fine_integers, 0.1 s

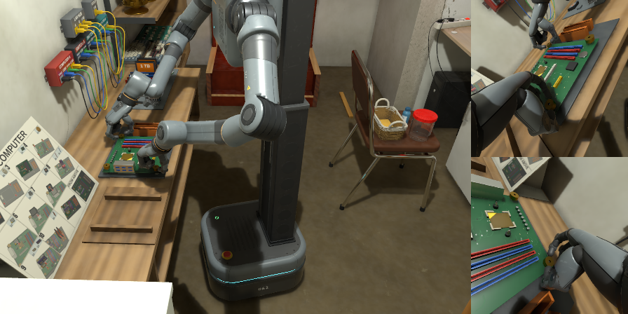R 508 -82 30, 0 -1 -100, 96 29 -1, 11, tips 17 27 108, 26 65 109, 6 44 74, -13 40 66. L 394 152 30, 0 0 -100, -72 69 0, 14, tips 18 -25 107, 26 -68 109, 6 -44 75, -13 -40 67. Base. Camera 366 1248 872, -18 -78 -60, -97 23 0
50773,-8245,3003,18663,25225,-159,1094,1724,2695,10806,2559,6492,10896,560,4386,7449,-1312,4036,6649,39438,15173,2968,-12362,28862,-28,1445,1753,-2480,10738,2585,-6775,10922,560,-4374,7462,-1312,-4039,6652,0,0,0

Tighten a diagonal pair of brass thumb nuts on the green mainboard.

50879,-8265,2990,18993,24980,-162,622,1680,2964,10801,2559,5992,10896,560,4355,7388,-1316,4035,6660,39401,15169,2978,-12362,28859,-33,1442,1739,-2459,10738,2549,-6786,10917,560,-4382,7411,-1326,-4055,6579,-2,0,-3
